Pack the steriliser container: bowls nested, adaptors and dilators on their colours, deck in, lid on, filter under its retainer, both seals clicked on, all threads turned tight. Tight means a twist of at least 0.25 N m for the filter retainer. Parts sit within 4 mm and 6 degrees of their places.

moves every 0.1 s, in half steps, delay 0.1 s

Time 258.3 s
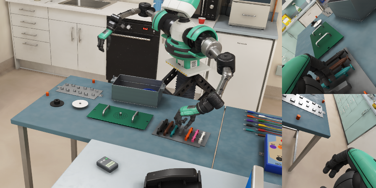C527 R452697799500600500426500432025t515527625i524567626m506566625r490540566l479539560e518645885 L567718592487599506591514461018t515470625i523437626m506437626r490460566l479461560e622657652

L498528500
L500524500
L500516500
L500508500
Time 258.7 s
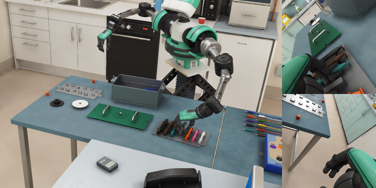C527 R452697799500600500426500432025t515527625i524567626m506566625r490540566l479539560e518645885 L567723592487599506591514461018t515470625i524437626m506437626r490460566l479461560e620659652

hold
L500500500
hold
Lt500496500i500503500m500504500
Lt500494500i500506500m500506500
Lt501496499i500502499m500502499
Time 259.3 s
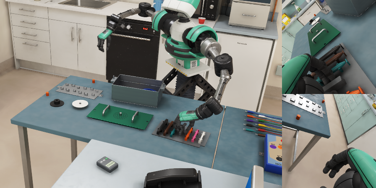C527 R452697799500600500426500433025t515527625i524567626m506566625r490540566l479539560e518645885 L567723592487599506591514461012t515467625i524439626m506440626r490460566l479461560e620659652

Lt501487496i499506498m500506497r500500498l500500498
Lt502479492i498510496m500509495r500500497l500500497
Lt503474489i497513495m499513494r500500497l501500497
Lt503474489i497513495m499513494r500500497l501499497
